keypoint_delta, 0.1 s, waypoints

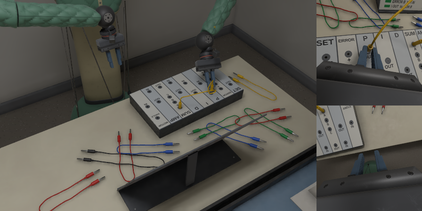R -188 905 1197, 16 95 -27, -85 0 -52, 29. L 246 1038 1206, 15 70 -69, -98 0 -21, 13. Camera 1938, 0 70 72, 100 0 0

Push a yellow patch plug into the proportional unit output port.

R499500501501500499501500499 L500517500512503505487503499
